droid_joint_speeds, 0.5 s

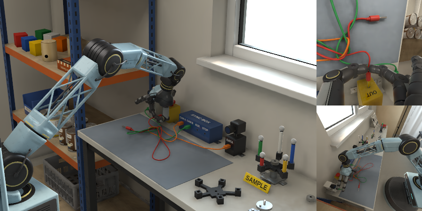R joints 11 46 19 71 10 66 -83, 866 104 779, -3 38 -92, 15 91 38, 0, tips 0 -15 158, 30 116 164, 0 8 161, -30 114 166. Torso joints 228. Camera -642 -1431 1688, 66 66 -37, 71 -71 0

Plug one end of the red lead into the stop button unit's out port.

[0.00, 0.01, 0.00, -0.02, 0.00, 0.01, 0.00, 1.00, 0.000, 0.000, 0.000, 0.000, 0.000, 0.000, 0.000, 0.000, 0.000, 0.000, 0.000, 0.000, 0.000]
